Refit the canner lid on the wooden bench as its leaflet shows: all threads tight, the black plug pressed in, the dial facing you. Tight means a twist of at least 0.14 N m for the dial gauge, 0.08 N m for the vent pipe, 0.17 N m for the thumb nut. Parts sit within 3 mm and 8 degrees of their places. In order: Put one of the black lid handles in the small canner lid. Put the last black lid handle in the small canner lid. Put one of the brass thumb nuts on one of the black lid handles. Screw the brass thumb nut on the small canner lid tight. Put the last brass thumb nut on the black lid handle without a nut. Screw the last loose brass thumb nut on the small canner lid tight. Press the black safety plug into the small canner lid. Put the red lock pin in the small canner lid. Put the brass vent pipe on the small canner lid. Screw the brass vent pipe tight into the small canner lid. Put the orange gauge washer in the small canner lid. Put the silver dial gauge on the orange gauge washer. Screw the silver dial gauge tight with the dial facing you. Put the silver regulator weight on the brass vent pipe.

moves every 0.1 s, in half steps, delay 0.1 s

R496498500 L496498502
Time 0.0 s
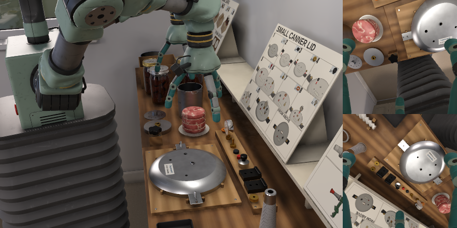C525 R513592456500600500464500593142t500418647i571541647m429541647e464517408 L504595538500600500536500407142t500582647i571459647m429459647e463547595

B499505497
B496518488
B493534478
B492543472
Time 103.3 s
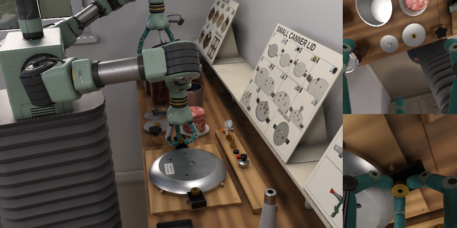C525 R500661530500600500576500565023t500480633i517510633m483510632e500567469 L484594595500600500528500404142t500582647i571459647m429459647e435548644

Rt500499500i500500499m504498500
Rt500501498i495497496m504498497
Rt500505496i491495493m508495494
Rt500506496
R498496498500524500500
R498496498500568500500
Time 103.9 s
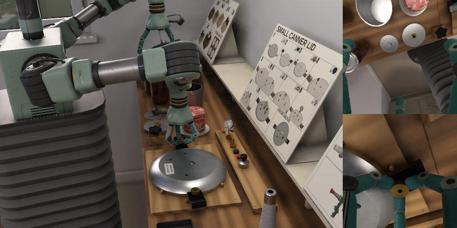C525 R500662530500600500576500565020t500482632i515508632m485508632e500567469 L484594595500600500528500404142t500582647i571459647m429459647e435548644

R498496498500612500500
R498496498500638500500
R498496498500646498500i491495494m508495494
R498496498500648498500t500506497i489495494m509495494
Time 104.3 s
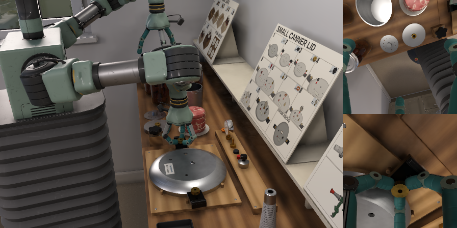C525 R500662530500600500597500523019t500482631i515508632m485508632e501570468 L484594595500600500528500404142t500582647i571459647m429459647e435548644

R498496498500648498500t500507496i488494493m510494493
R498496498500648500500i488494492
R498496498500648500500
R498496498500648500500
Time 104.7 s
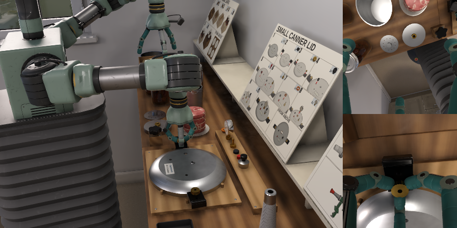C525 R500662530501600499583499444019t500482632i515508632m485508631e501575466 L484594595500600500528500404142t500582647i571459647m429459647e435548644

R498496498500648500500
R498496498500648500500
R498496498500648500500
R498496498500648498500
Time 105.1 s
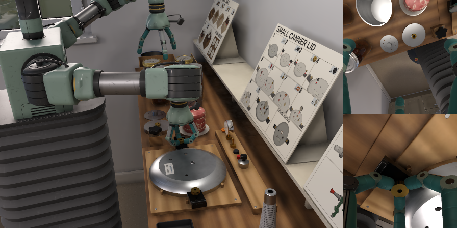C525 R500662530500600499515499401019t500482632i515508632m485508631e501580464 L484594595500600500528500404142t500582647i571459647m429459647e435548644

R498496498500648498500
R498496498500648500500
R498496498500648500500
R498496498500648500500
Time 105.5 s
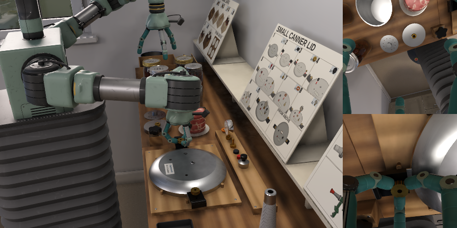C525 R500662530500600500437500422019t500482632i515507632m485508632e500587462 L484594595500600500528500404142t500582647i571459647m429459647e435548644

R498496498500648500500
R498496498500648500500
R498496498500650500500
R498496498500650500500e490552499
